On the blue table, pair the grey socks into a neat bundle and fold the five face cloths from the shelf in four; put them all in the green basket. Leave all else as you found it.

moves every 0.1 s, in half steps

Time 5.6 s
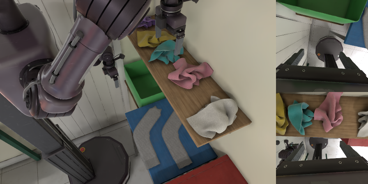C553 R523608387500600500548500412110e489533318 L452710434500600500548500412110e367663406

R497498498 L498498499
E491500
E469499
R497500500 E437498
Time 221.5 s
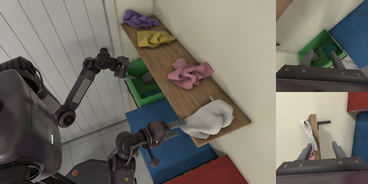C553 R534657326590526535476597490057e486639222 L489687428567569527480551416056e399688360

R501476503
R499478502
R499482502
R500486500
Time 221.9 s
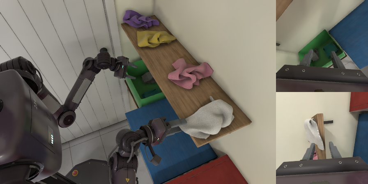C553 R535653327590526535476597490044e484640220 L489687428567569527480551416056e399688360

R498490499
hold
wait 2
R497500501500500500460
R497500503500500500460
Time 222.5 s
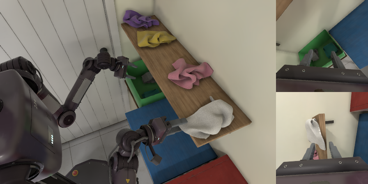C553 R535652327590526536476597490044e484640220 L489687428567569527480551416056e399688360

R497500503503500499460
R497500503
R497500503500500500468
R497500503
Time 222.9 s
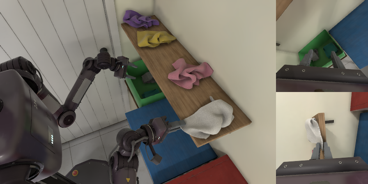C553 R535652327590526536476597491005e484640221 L489687428567569527480551416056e399688360

R497502503
hold
R497506503
hold
hold
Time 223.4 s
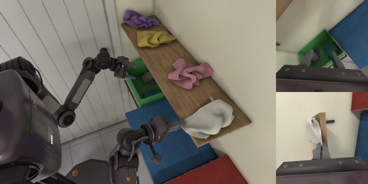C553 R536651328590525536477597491003e484640221 L489687428567569527480551416056e399688360

hold
hold
R484498498 L497498501500500500484
R473488493495500502500
R475472492487498495500 L497498497498498495500
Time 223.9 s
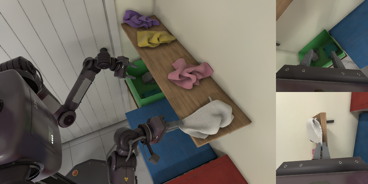C553 R533650327590526535476596488003e485639221 L489687428567569527480551416053e400688360

R484456496479494487500 L495498491497496492500
R490450498474492483500 L492498488497494490500
R492450499473492483500 L491498486497492490500
R493446501471492480500 L490500481496494490500
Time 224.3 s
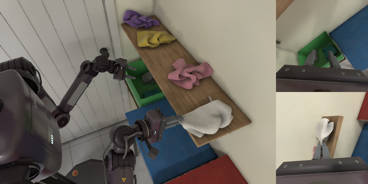C553 R532639326591522536490594469003e485637219 L488687425570565528488550414040e392689359

R495452502471494482500 L490502481496494490500
R497456501473494483500 L490502481496496490500
R495458502473492483500 L492500482496498490500
R493458501470494484500 L491498484496498490500
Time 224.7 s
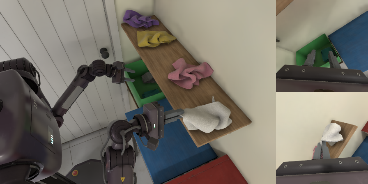C553 R531629327592518536504586449003e484639220 L486687421574561528494547412040e384689356

R493460501469494485500 L490500481497500490500
R495460502472494484500 L490500481497502492500
R495460502472496484500 L491500484495502491500
R496458500470496484500 L491500484495500491500e484496487
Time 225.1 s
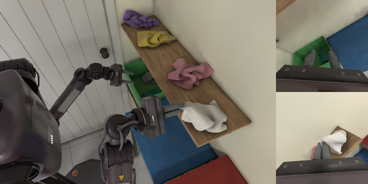C553 R530620327592515536515571431003e484645224 L485687417578556526497545411040e381688351

R495464502469496485500 L491502484495500491500e471498497
R495466502469496485500 L490500483497502490500e472498500
R495466502469496485500 L490500481497502492500e473498498
R493472501470496484500 L492500482495502491500e473496498
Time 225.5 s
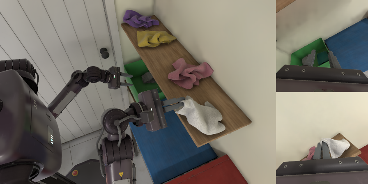C553 R530614328593514535524551417003e484651230 L483687413582552523499542409040e374688350

R494476500470494484500e500516517 L492500482495500491500e473494498
R494480500471494486500e494524519 L491500479495500491500e471496497
R493488501471494486500e499514514 L491500479495502491500e473494498
R493492501469496485500e500500504 L492500482497502492500e480494492
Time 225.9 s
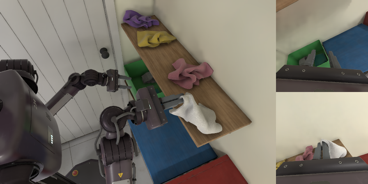C553 R529610328592511536532528410003e484653232 L482688409585548521501539408040e368686349

R492496499468496487500e499504504 L493500480497502492500
R492502499468496489500e497508503 L493500480495504491500
R490506498468496487500e496504499 L493500480494504493500
R487508499468496487500e497504497 L493500480494504493500
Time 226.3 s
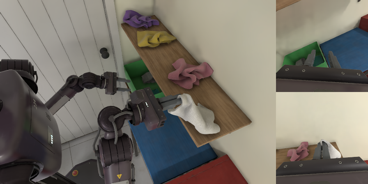C553 R528611328592512537537502407003e483654233 L481688405588544517501535406040e365685346

R488508497470496490500e496502494 L494500478496504494500
R488512497470496490500e495502491 L493500480496502494500e484492491
R486514497468496487500e497494486 L493498480495502491500e477492499
R486516497468496487500e497494486 L491500479494504493500e474494505
